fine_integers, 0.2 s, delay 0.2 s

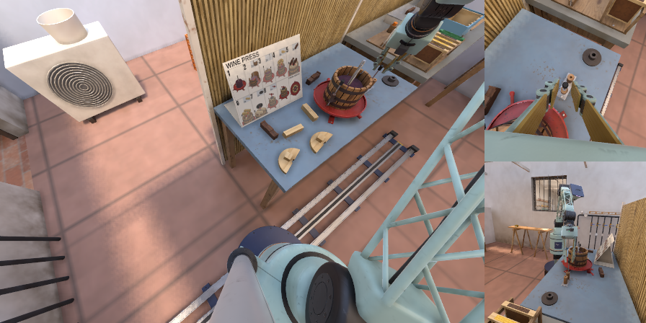R 1086 39 921, 47 -2 -88, -5 -100 0, 35. Base. Head 31 64. Camera 33 242 1445, 38 23 -90, 51 -86 0
108649,3908,92102,30362,-769,7565,3458,0,0,0,5387,11130

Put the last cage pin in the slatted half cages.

108646,3948,92161,30366,-771,7567,660,-4,11,0,5379,11124
